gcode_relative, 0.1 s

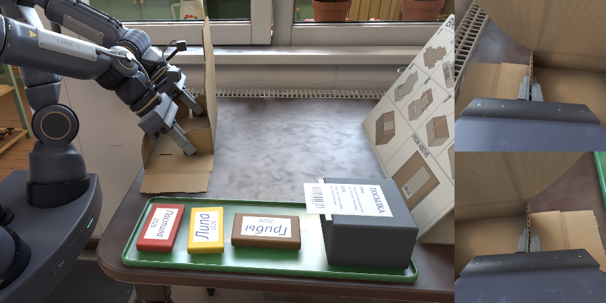R 446 78 20, 60 6 -80, 10 -99 0, 2. L 424 283 26, 66 8 -75, 12 -99 0, 3. Base. Camera 630 -631 410, -12 87 -48, 99 13 -3

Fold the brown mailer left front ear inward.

T1 G91 G1 X0.0 Y0.0 Z0.0 A0.0 B0.0 C0.0 S0.5
T2 G91 G1 X0.0 Y0.0 Z0.0 A0.0 B0.0 C0.0 S0.0
